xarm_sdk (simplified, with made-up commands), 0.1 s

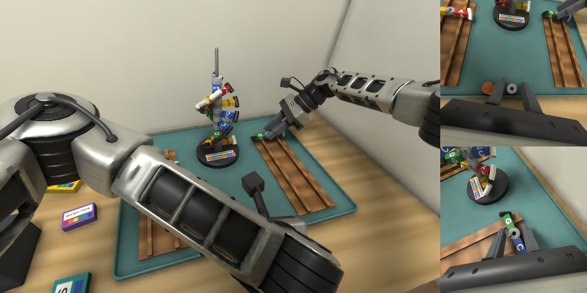R 587 -278 43, 12 63 -77, 98 -19 0, 34. L 300 -118 57, 64 -8 -76, -12 -99 0, 34. Base. Head -12 42. Camera 122 -18 430, 73 -16 -66, -21 -98 0
right.set_servo_cartesian([587.2, -277.7, 42.9, 179.9, -39.9, 79.3])
right.set_gripper_position(261)
left.set_servo_cartesian([300.2, -118.1, 56.6, -179.8, -40.2, -7.3])
left.set_gripper_position(264)
base.move(0.0, 0.0, 0.0)
head.move(-12.0, 41.6)

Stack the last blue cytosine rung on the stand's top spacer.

right.set_servo_cartesian([587.1, -277.6, 42.9, 180.0, -39.9, 79.3])
right.set_gripper_position(0)
left.set_servo_cartesian([300.3, -118.2, 56.6, -179.8, -40.2, -7.3])
base.move(-0.1, 0.0, 0.0)
